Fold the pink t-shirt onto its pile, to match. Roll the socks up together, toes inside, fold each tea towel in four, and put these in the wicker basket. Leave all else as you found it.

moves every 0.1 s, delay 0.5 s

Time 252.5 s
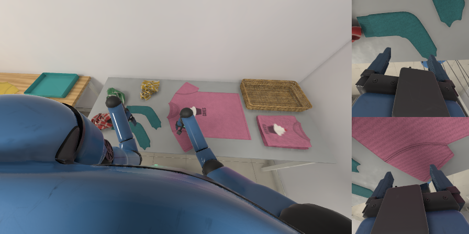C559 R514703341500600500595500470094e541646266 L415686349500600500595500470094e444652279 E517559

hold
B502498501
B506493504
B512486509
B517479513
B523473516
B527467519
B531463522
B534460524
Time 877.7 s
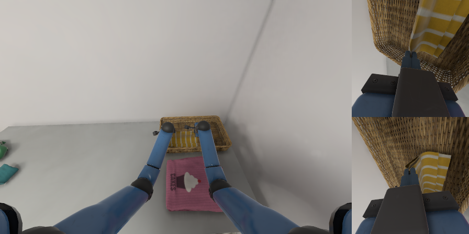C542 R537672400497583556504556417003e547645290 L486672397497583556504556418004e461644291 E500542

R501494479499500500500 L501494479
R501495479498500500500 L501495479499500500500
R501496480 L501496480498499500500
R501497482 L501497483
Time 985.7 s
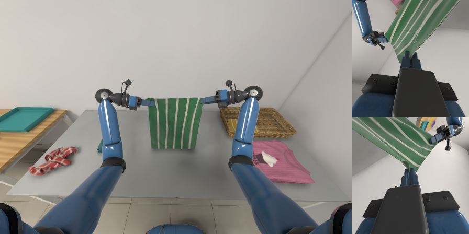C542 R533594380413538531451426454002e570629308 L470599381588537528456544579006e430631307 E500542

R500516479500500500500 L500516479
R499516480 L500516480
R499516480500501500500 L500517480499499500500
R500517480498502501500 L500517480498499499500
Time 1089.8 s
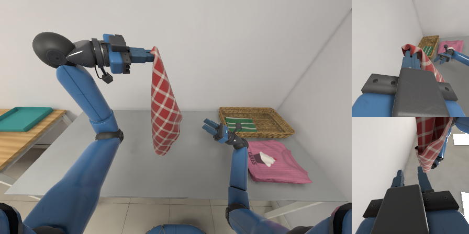C542 R536611362414458530468500405037e562654271 L480528358584517551534556424003e430598328 E500542

hold
hold
hold
hold
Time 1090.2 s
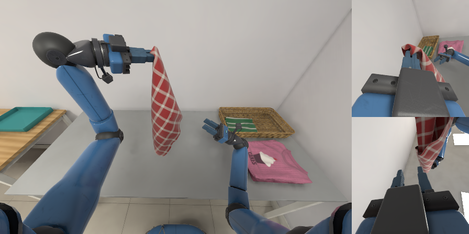C542 R536611362414458530468500405037e562654271 L480528358584517551534556424003e430598328 E500542

hold
hold
hold
L500499500502501501500
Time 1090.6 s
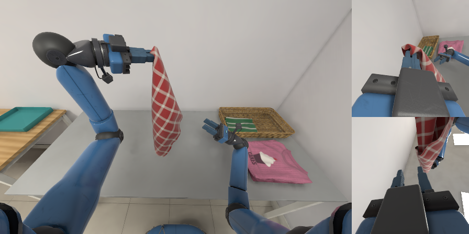C542 R536611362414458530468500405037e562654271 L480528358584517551534556424003e430598328 E500542

L500499500504501502500
L500499500507502504500
L500499499509503506500
L500499499512504507500
L500499500514505508500
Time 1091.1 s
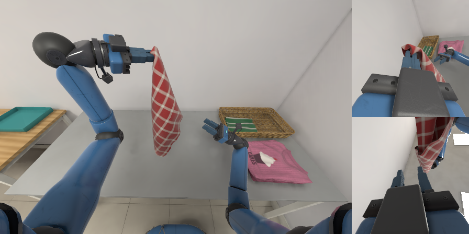C542 R536611362414458530468500405037e562654271 L480528358584517551534557425003e430598329 E500542

L499499500514506509500
L499499500514506509500
L500499500515505508500
L500498500515505508500
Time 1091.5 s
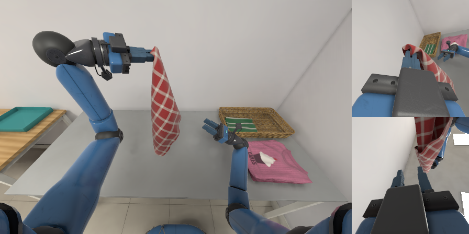C542 R536611362414458530468500405037e562654271 L480528358585517549524571434003e430597329 E500542

L500499500515505508500
L500499500515505508500
L500499500514505508500
L500498500514506508500
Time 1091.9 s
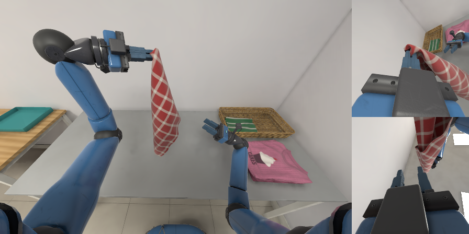C542 R537611362414458530468500405037e562654271 L480528358587518546508586450003e429597329 E500542

L500498501515506508500
L500499501516505508500
L500499500515505507500
L500499500515506507500
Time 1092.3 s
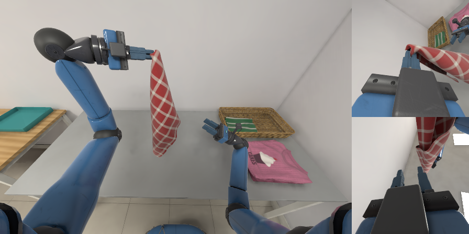C542 R536611362414458530468500405037e562654271 L480527358588519543495595468003e429596329 E500542

L500499500515506507500
L500499500515505507500
L500499501515505507500
L500499501515506506500
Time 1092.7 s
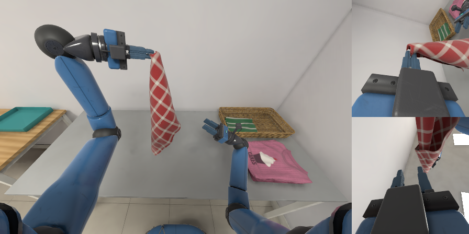C542 R536611362414458530468500405037e562654271 L480527359589520540482598491003e429595329 E500542

L500499500516506506500
L500499500516505506500
L501499500516505506500
L501499500516506506500
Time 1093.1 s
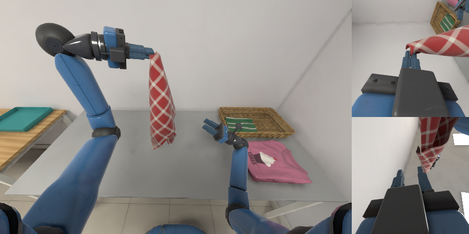C542 R536611362414458530468500405037e562654271 L480527359591521537471594519003e428594329 E500542

L501499500515506506500
L500499501515506506500
L500499500516506505500
L500499500516505505500
